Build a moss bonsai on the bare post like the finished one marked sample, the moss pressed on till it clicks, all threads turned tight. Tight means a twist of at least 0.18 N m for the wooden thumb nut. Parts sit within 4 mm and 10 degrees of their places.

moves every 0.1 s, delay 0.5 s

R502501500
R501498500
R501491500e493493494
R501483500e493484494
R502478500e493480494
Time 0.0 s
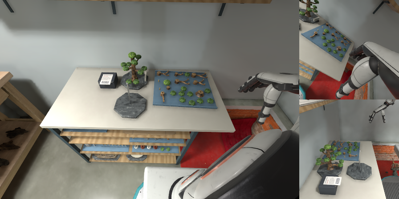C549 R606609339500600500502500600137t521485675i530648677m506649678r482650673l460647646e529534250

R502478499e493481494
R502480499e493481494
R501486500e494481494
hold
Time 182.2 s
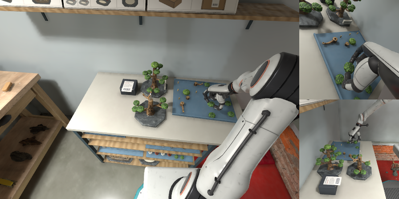C549 R592669388506598483465518592022t524537654i524596656m509564589r485560580l469559572e562543296

R450486493500517500500
R451492489501516500500
R455496486501514501500
R458500484502513501500
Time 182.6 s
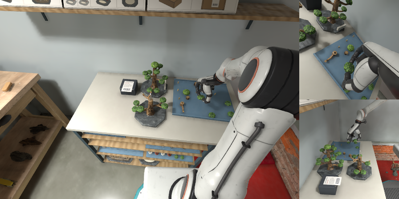C549 R575658389503597477486523596022t524537654i524596656m509564589r485560580l469559572e550537287

R462503484503513500500
R464505484503513500500
R465505485503512500500
R467505485503511500500
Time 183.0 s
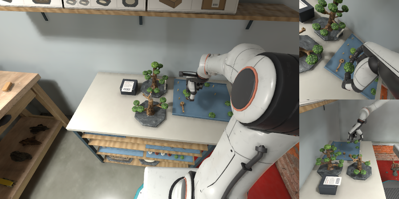C549 R553654385498597477511523597022t524537654i524596656m509564589r485560580l469559572e543534277

R467505485503511499500
R466505484504512498500
R464505483504512498500
R460506482505514498500
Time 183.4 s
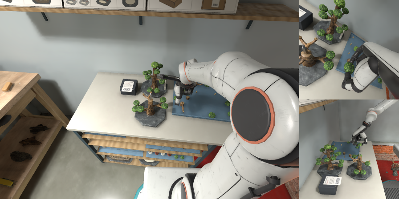C549 R537655379495598483530518594022t524537654i524596656m509564589r485560580l469559572e540532269

R457507481506515497500
R462506484505512497500
R470506486503510498500
R484504492500506499500
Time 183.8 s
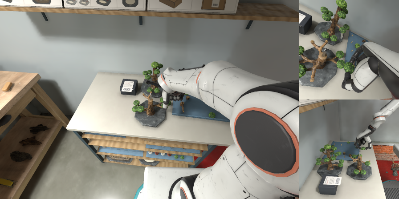C549 R522657372495599490546511588022t524537654i524596656m509564589r485560580l469559572e539532265

hold
hold
hold
hold
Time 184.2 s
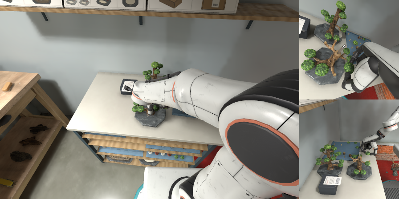C549 R505660365499600501563500578022t524537654i524596656m509564589r485560580l469559572e534533269

hold
hold
R502500500
hold
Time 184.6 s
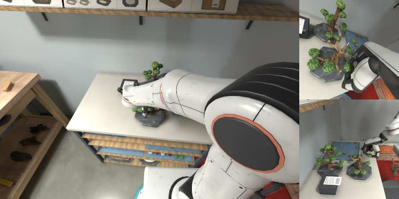C549 R503661364500600500566500575022t524537654i524596656m509564589r485560580l469559572e533533270

hold
hold
R497502499
R493504499
R490506500
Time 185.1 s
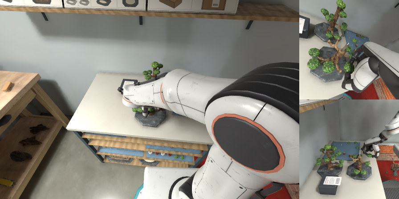C549 R503661364500600500566500576022t524537654i524596656m509564589r485560580l469559572e533533270

R488507501
R493506500
R498504499
R501503499
R501504499
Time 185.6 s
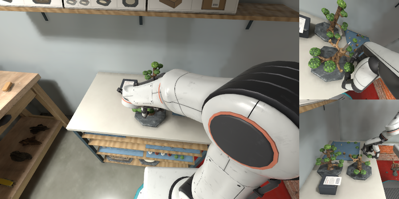C549 R501662364500600500566500575022t524537654i524596656m509564589r485560580l469559572e531533272

R501504499
R501504500
R501504500
R501503499
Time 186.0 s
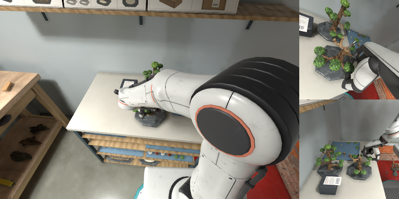C549 R498665364500600500566500575022t524537654i524596656m509564589r485560580l469559572e529534274

R501501499t500506499i501492497r500501499
hold
hold
Rt500503499i500496499
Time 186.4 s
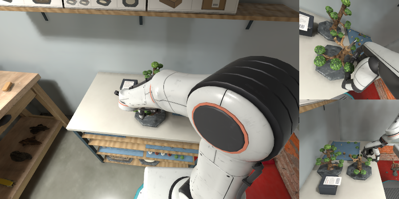C549 R498667364500600500566500575022t524537654i524596656m509564589r485560580l469559572e528534276

Rt500500499i500500501r500499500
Rt500499499i500501500
Rt500499500i500502500
Rt500498500i500502499
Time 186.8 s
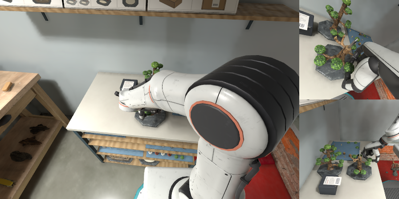C549 R498668364500600500566500575022t523537655i524596656m509564589r486561580l469559572e528534276

Ri500502500
hold
Rt500499500m500499505r500499502l500499502
R501498499m500498510r500498509l501497508
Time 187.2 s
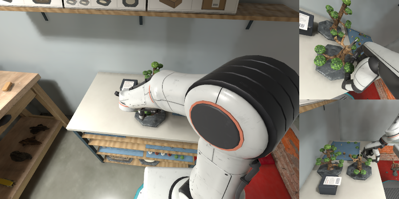C549 R498667364500600500566500575024t523536654i524597656m509564589r486560580l469559572e528534276

R501495499t500499500m500498512l500499506
R501494500m500500509r500499505l501499504
Rm500500506r500500503l500500502
Rm500500504r500500503l501500502
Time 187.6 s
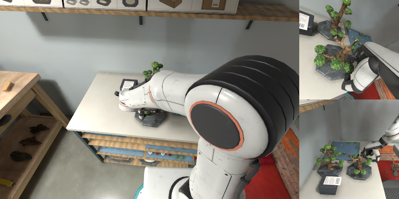C549 R498667364500600500566500575026t523534654i524599656m509564589r486560580l469559572e528534276

Rl500500502
Rr500500503l500500502
Rt501507500i500495500r500499503l501499504
Ri501489500
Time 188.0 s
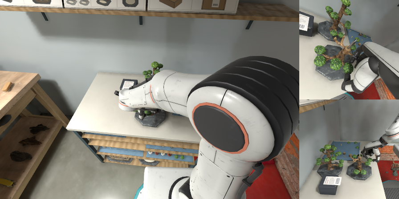C549 R498666364499600500566500576026t523533654i524600656m509562602r486558588l469557579e529534275

Ri501490500
Rt500498500i500500499
Rt500505497i501495497m500500498r500501498l500500499
Rt500513495i502489494m500500495r500500496l500500496
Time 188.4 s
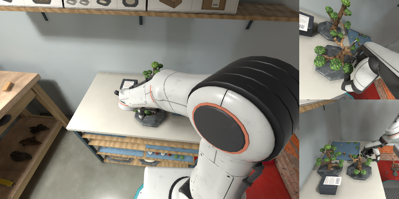C549 R498666364500600500566500575025t524534654i524599656m509561605r486557592l469556582e529534275

Rt501512496i502489496r500500496l501500496
Rt501514496i502487495m500500495r500500496l501501496
R501500499i502486495m500500495r500500496l501501496
Rt501515495r500500496
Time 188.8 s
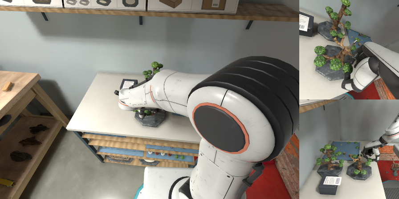C549 R498666364500600500566500575020t524537654i524594656m509561605r486557593l470556584e529534275

R501502499t501516494i503485494m500500496r500501496l500501497
R501504499i503484494m500500496r500501496l500501497
R501506499
R501507500t501518493i503483493m500501497r499501497l500501497
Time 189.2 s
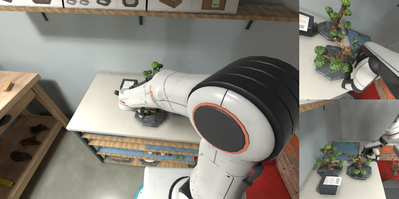C549 R498666364500600500566500575019t524538655i524594656m509562598r486557588l470557579e529534275

R501509500
R501510499t501519493m500501497r499502498l500501498
R501513499
R501516499
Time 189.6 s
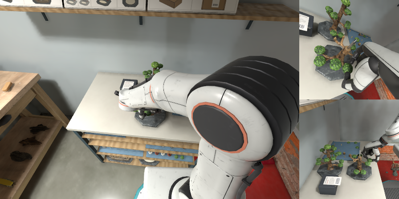C549 R498667364500600500566500575019t524537655i524593656m509562593r486558583l470558575e528534275

R501516499t502519494m500501499r500502498
hold
hold
hold
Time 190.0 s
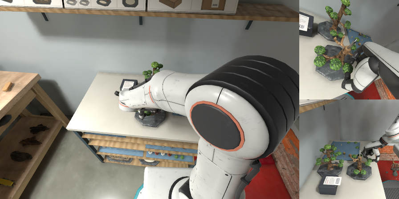C549 R497667365499600501566500575020t524537654i525593654m509563590r486559581l469559573e528534276

R501509499t501510498i501491497
R501505499t500501500i500499500
R501504499t500499500i500501500
Rt500498500i500501500
Rt500497500i500502500
hold
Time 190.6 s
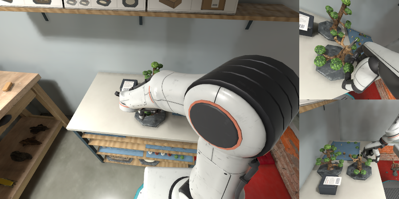C549 R497668365499600501566500575021t523537653i524594655m509564589r486561579l469559573e528534276

hold
hold
Rt501503503i499502502m499498517r500496514l501496512
Rt501505503
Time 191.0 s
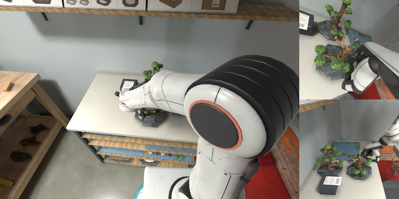C549 R498668364499600500566501575024t523535652i524596655m509564589r486561579l469559573e528535276

Rt500503502
Rt500501500i500498500m500501502r500500502l501500502
Rt500501499i500497499m501500496r500501496l501501497
Rt500502499i500496499r500500496
Rm500500495r500500496l501501496
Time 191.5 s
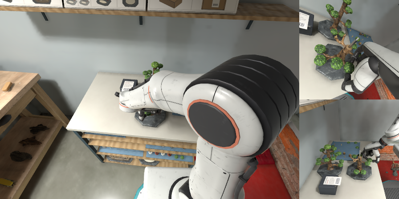C549 R498669364500600500566500575024t523535654i524598656m509561598r486558587l469556579e527535276

Rt500503499m500500495r500500496l500501496
R501498499r500501496
R501497499m500500496r500501497l500501497
R501496499i500497499m500501497r500501498
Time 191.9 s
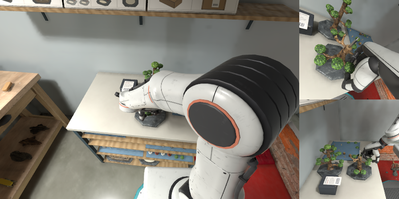C549 R498669364500600500566500576022t524536655i524598656m509562603r486557591l470556582e527535276

R502496500
R502495500r499501498
R501495499
R501496499
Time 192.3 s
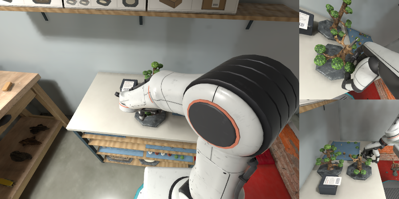C549 R498668364500600500566500575021t524537654i524598656m509562597r486558586l470557578e528534276

R501497499
hold
hold
hold
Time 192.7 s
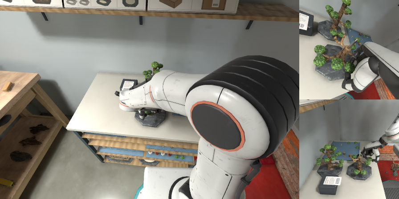C549 R498667364500600500566500576022t524537654i524598656m509563595r486559584l470557576e528534275

R501503499t500501500i500498500
R501507498t499500500i500499500
R501503499t500499500i500501500
R501496500t500498500i500502500
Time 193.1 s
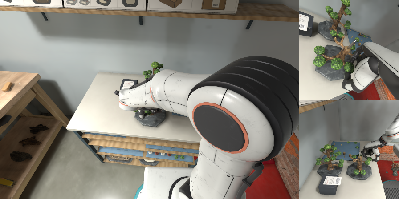C549 R498666364500600500566501576022t524537654i524598657m509563595r485559584l469557576e529534275

R501488499t500498500i500503500
R505483500501501500500t500497500i500503501
R522484502501505501500t499496502i499503502m500499503r500499503l500499502
R540489504501509501500i499501501m500499507
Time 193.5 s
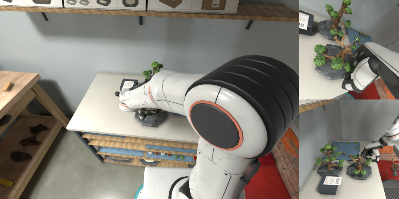C549 R498668364500600500566500575023t523536655i524598657m509563595r485559584l469557576e528534276

R550495505501510501500m500499508l500499502
R553498506501511501500m500500506r500500503l501500502
R556500506501513500500m500500504l501500502
R558501507502514500500r500500503l501500502
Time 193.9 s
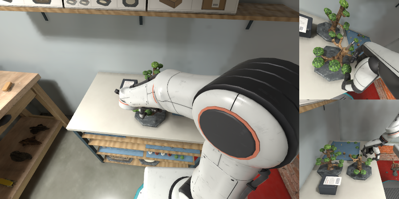C549 R502662364499600501568500573028t523533655i523602658m509563595r486558584l469557577e532533272

R560504507502515500500r500500503l500500502
R563507506502515499500r500500503l500500502
R561510506503514499500m500500501r500500503l500500502
R561514506503515499500r500500503l501500502
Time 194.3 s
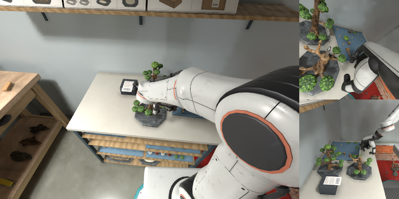C549 R524661368497600502579502561029t522531656i523602658m509562604r486558588l469556580e537532269

R559518507502515498500
R558521506502515498500l501499502
R557523506503515498500
R557525506503515498500
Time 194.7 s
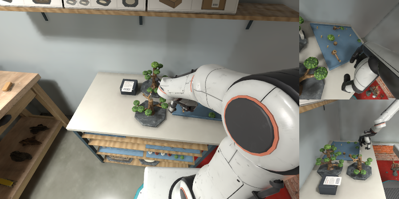C549 R550664371495600505590502543029t522531656i523602658m509561605r486558592l469556582e539533272

R555525506503515498500
R553524505503514498500
R543519504502512498500
R531514503502509498500
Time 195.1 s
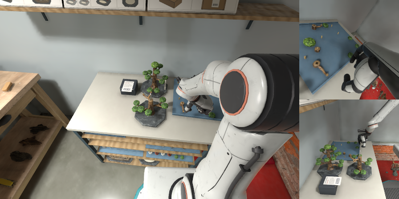C549 R576673375496600508598502522029t522531656i523602658m509562606r486557594l470555585e542536285

R517507502
R505502500
hold
hold
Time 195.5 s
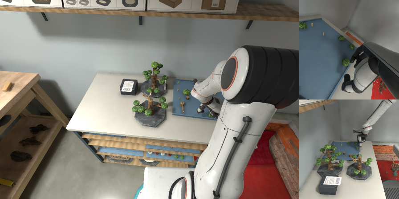C549 R597683378498599512600502502029t522531656i523602658m509562606r486557594l470555585e550542298

hold
hold
hold
R499499499
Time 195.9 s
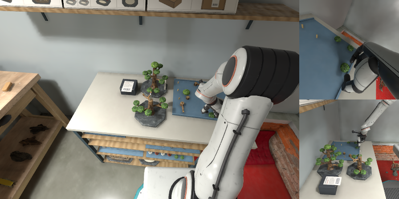C549 R602685379500599513600501498029t522531656i523602658m509562606r486557594l470555585e552543301

hold
hold
hold
R505505501
R510512503
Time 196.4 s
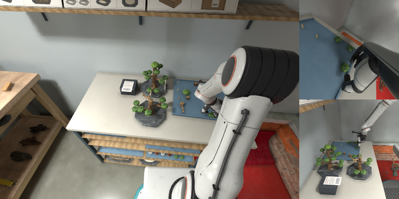C549 R601685379500599513600500498029t522531656i523602658m509562606r486557594l470555585e552543301

R510519504
R507521503
R504518501
R502513500
R500508499
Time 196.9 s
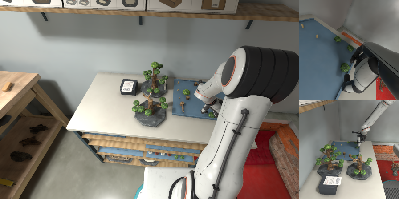C549 R603686379500599513600500498029t522531656i523602658m509562606r486557594l470555585e553545304

R500505498
R499505498t501499501
hold
hold
